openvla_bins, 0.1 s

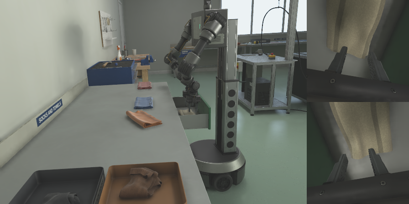R 313 20 2231, 3 97 25, -100 3 -2, 45. L 319 67 2059, 1 96 29, 100 -2 3, 45. Base. Camera 1321, -5 -96 -27

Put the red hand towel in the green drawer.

126 118 127 127 129 128 105 125 119 123 128 128 128 105 128 128 128
